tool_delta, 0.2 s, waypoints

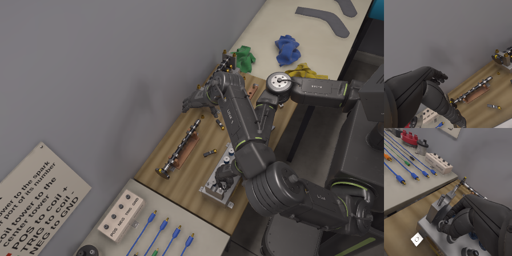R 20 1017 397, -2 97 -25, -96 5 28, 2, tips 12 28 104, 13 47 105, 5 38 53, -8 36 47, -18 35 43. L -42 735 553, 0 100 0, 89 0 -46, 81, tips 13 10 103, 18 -89 104, 3 -90 105, -11 -90 102, -24 -88 86. Base. Camera 1108, -8 83 55, 99 10 0

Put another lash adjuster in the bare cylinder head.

R498501504499501500498t502514495i503486494m500500500r500500500l501499501 L501500500500500500500 B500500500
